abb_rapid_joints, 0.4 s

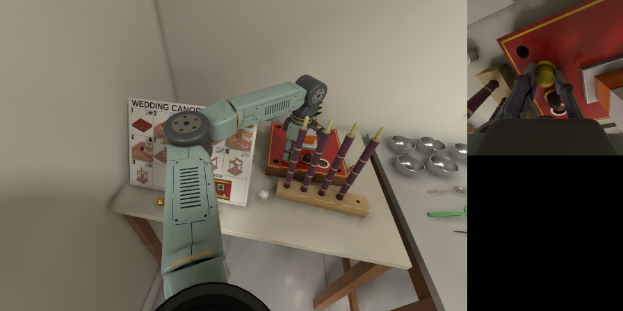R joints -4 95 89 81 85 92 58, 700 -354 834, 0 0 -100, 70 -71 0, 31. Torso joints 612. Base. Head -14 44. Camera 235 -20 1345, 69 -18 -70, -25 -97 0
MoveAbsJ [-3.6,95.5,89.0,80.8,85.0,92.1,58.2], vmax, fine, tool0;
g_MoveTo 31.2;
Set_torso [612.3];
Set_base [0.0,0.0,0.0];
Set_head [-14.3,44.2];

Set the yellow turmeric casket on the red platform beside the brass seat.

MoveAbsJ [-3.6,94.9,89.5,80.9,85.4,91.5,58.2], vmax, fine, tool0;
g_MoveTo 25.5;
Set_base [0.2,0.0,0.0];
